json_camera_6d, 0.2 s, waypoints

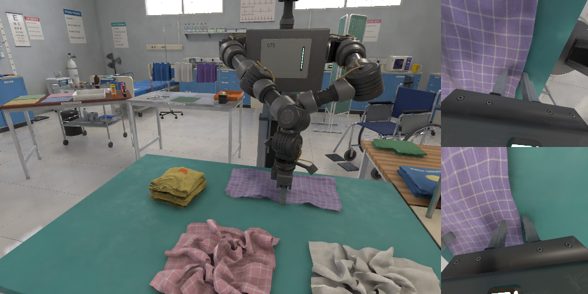R 219 177 857, 5 91 41, -27 41 -87, 34. L 262 113 1015, -4 94 35, 27 -33 91, 28. Base. Camera 1277, 0 -93 -37
{"right": {"position": [0.219, 0.177, 0.857], "rotation": [0.962, 0.068, -0.266, -0.270, 0.409, -0.872], "gripper": 0.034}, "left": {"position": [0.262, 0.113, 1.015], "rotation": [-0.963, -0.131, 0.235, 0.266, -0.326, 0.907], "gripper": 0.028}, "base": [0.000, 0.000, 0.000]}

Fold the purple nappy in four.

{"right": {"position": [0.220, 0.180, 0.858], "rotation": [0.962, 0.073, -0.263, -0.269, 0.409, -0.872], "gripper": 0.030}, "left": {"position": [0.263, 0.114, 1.016], "rotation": [-0.963, -0.132, 0.236, 0.267, -0.324, 0.908], "gripper": 0.028}, "base": [0.000, 0.000, 0.000]}
